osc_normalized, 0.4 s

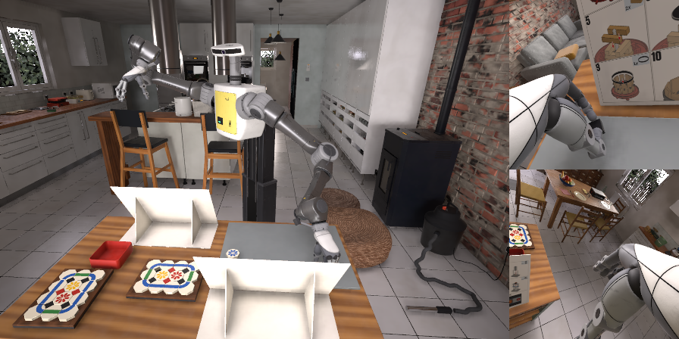R 549 -119 1444, 0 0 -100, 100 0 0, 104, tips 9 -10 133, 25 112 135, 7 113 135, -11 113 131. L 223 811 893, 18 1 -98, -14 -99 -3, 5, tips 17 -36 123, 18 -66 125, 7 -47 74, -11 -43 66. Base. Camera 893 1291 1609, -56 -74 -37, -80 60 1

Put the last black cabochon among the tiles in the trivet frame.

[0.000, 0.000, 0.000, 0.000, 0.000, 0.000, -1.00, 0.000, 0.000, 0.000, 0.000, 0.000, 0.000, 0.000, 0.000, 0.000, 0.000, 0.000, 0.000, 0.395, -0.369, 0.105, -0.003, -0.013, -0.289, 1.00, 0.000, 0.000, 0.000, 0.000, 0.000, 0.000, 0.001, 0.000, -0.026, 0.000, -0.008, -0.026, 0.000, 0.000, 0.000]
